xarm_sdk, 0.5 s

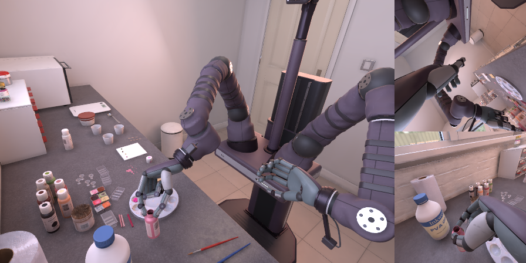R 739 130 132, 53 48 -70, 67 -74 0, 5, tips 15 27 139, 15 55 141, 7 37 66, -9 36 58, -23 35 52. L 489 265 198, 65 -76 -8, 76 64 13, 0, tips 71 -109 89, 23 -80 119, 5 -83 127, -12 -78 121, -31 -68 103. Camera 910 514 594, -56 -68 -47, -79 61 5
right.set_servo_cartesian([738.7, 130.5, 132.2, -179.9, -45.7, 41.8])
right.set_gripper_position(34)
right.move_thumb(14.6, 26.5, 139.2)
right.move_index(14.6, 55.3, 141.0)
right.move_middle(6.7, 36.8, 66.5)
right.move_ring(-8.9, 36.1, 58.4)
right.move_little(-23.3, 35.2, 52.5)
left.set_servo_cartesian([488.8, 264.6, 197.9, 121.6, 81.2, 72.0])
left.set_gripper_position(0)
left.move_thumb(71.0, -108.6, 89.1)
left.move_index(22.5, -80.1, 119.3)
left.move_middle(5.0, -83.5, 126.7)
left.move_ring(-12.4, -77.6, 120.9)
left.move_little(-30.7, -67.7, 102.6)

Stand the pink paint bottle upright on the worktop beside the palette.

right.set_servo_cartesian([738.0, 130.8, 114.1, -179.9, -45.6, 41.8])
right.set_gripper_position(0)
right.move_thumb(15.7, 36.5, 137.2)
right.move_index(16.6, 45.4, 136.8)
right.move_middle(6.7, 37.3, 67.1)
right.move_ring(-8.9, 36.1, 58.1)
right.move_little(-23.3, 35.3, 52.8)
left.set_servo_cartesian([489.0, 264.3, 198.1, 121.5, 81.2, 71.8])
left.move_thumb(71.6, -108.8, 89.3)
left.move_index(22.5, -80.4, 119.4)
left.move_middle(5.0, -82.9, 126.4)
left.move_ring(-12.3, -77.7, 121.0)
left.move_little(-30.7, -67.9, 102.7)
